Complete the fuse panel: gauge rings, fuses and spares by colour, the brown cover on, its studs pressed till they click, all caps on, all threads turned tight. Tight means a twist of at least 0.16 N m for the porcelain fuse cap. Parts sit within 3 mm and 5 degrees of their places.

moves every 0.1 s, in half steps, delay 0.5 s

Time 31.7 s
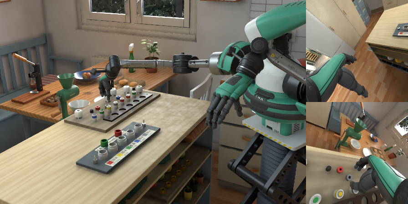C522 R439666681500600500451500587043t515518624i524576625m506576625r490540566l479539559e536624674 L553612493500600500586500550096t515512623i521394624m504394625r487393622l472396602e639600461

R501538502t500505500i500495500m500495500
R500548500t500505500m500495500
R499546498t500505500i500495500m500495500
R499536498t500504500i500495500m500495500
R502524499t500504500i500495500m500495500
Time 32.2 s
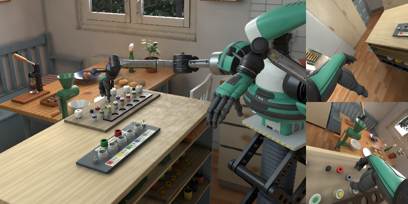C522 R439666681500600500451500587043t515518624i524576625m506576625r490540566l479539559e536625674 L553613493500600500586500550096t515512623i521394624m504394625r487393622l472396602e639600461

Rt500505500i500495500m500495500
R500502500t500505500i500495500m500495500
Rt500505500i500495500m500495500
Rt499500500i500495500m500499500
Rt500503499i500499500m500498499
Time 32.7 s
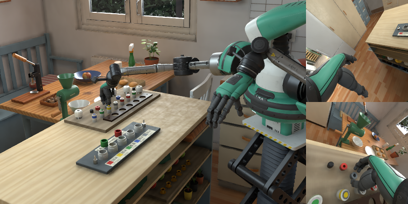C522 R439677681500600500451500587029t515525625i524568625m506568625r490540566l479539559e536627673 L553613493500600500586500550096t515512623i521394624m504394625r487393622l472396602e639600461

Rt500508498i499498499m500496498r500500499l500500499
Rt501512497i499497499m500495498r500500497l500500497
Ri499496498l501500497
R501500502t501511497i499495498m499494498r500500497
R502500503t501511497r500500497l501501498
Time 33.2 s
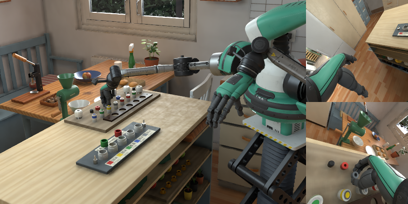C522 R439678681500600500451500587020t515528625i524562626m506563626r490540566l479539559e536628673 L554612493500600500586500550096t515512623i521394624m504394625r487393622l472396602e639600461

Rr500500497l500500498
hold
Rr500500497l500500498
hold
R500494500
